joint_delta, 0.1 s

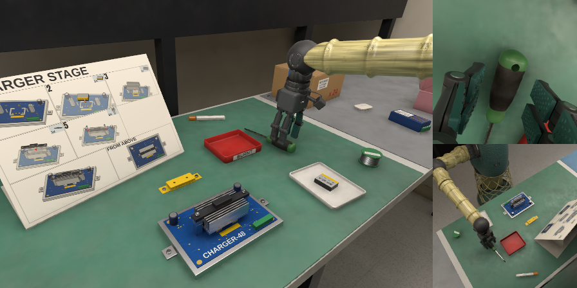R joints 126 30 42 68 -51 -75 0, 932 -319 52, 7 3 -100, -34 94 0, 54. Torso joints 470. Base. Camera 341 162 440, 79 -34 -51, -38 -92 3

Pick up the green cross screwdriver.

R491504494513496530504500 B500500500
